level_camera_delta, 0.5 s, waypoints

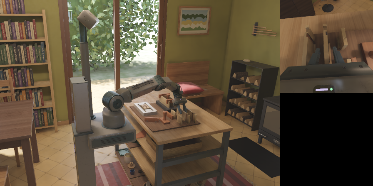R 366 788 1833, 26 72 -64, -93 0 -37, 38. Base. Camera 863, 0 32 95, 100 -1 0

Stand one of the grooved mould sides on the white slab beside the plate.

R501499500500500500462 B500500500
